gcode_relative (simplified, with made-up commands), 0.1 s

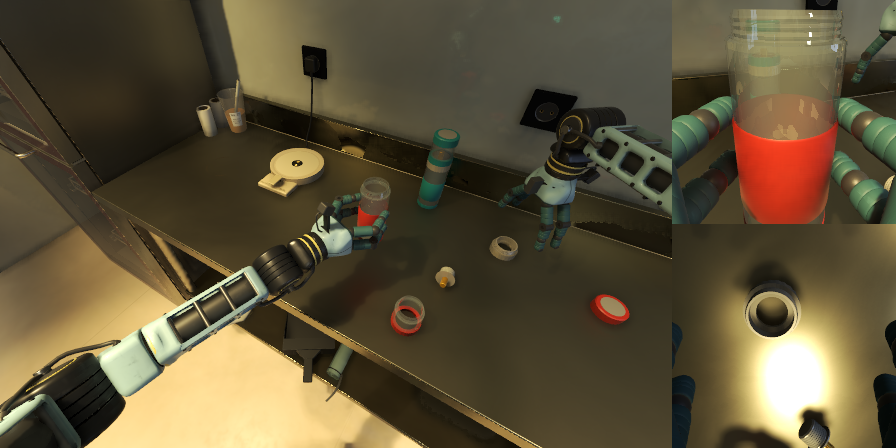R 552 -469 118, 0 0 -100, -99 -11 0, 112, tips 19 -66 131, 19 66 131, -19 66 131, -19 -66 131. L 565 -118 164, 57 -82 0, -82 -57 0, 50, tips 19 34 130, 19 -33 131, -19 -33 131, -19 34 131. Base. Camera 135 -9 588, 69 -6 -72, -9 -100 0

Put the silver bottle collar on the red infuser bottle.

T1 G91 G1 X0.0 Y0.1 Z-2.9 A0.0 B0.1 C3.0 S98.2
T1 M100 (thumb) 0.0 11.0 0.0
T1 M100 (index) 0.0 -11.0 0.0
T1 M100 (middle) 0.0 -11.0 0.0
T1 M100 (ring) 0.0 11.0 0.0
T2 G91 G1 X-0.1 Y-1.0 Z-6.0 A0.0 B0.0 C0.0 S35.1
